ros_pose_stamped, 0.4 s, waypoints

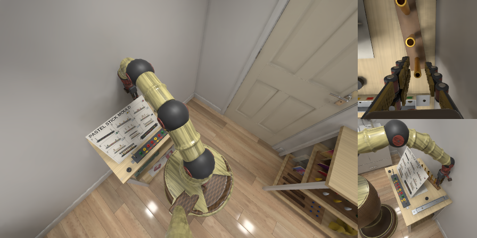R 765 -138 884, 1 0 -100, 100 1 1, 29. Base. Camera 27 140 1755, 33 -38 -86, -75 -67 0
pose: {position: {x: 0.7654, y: -0.1379, z: 0.8835}, orientation: {x: 0.704, y: 0.711, z: 0.005, w: 0.005}}
gripper: {position: 0.0287}
base: {forward: 0.0000, left: 0.0000, turn_left: 0.000}

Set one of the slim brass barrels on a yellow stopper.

pose: {position: {x: 0.7653, y: -0.1380, z: 0.8783}, orientation: {x: 0.704, y: 0.710, z: 0.007, w: 0.007}}
gripper: {position: 0.0000}
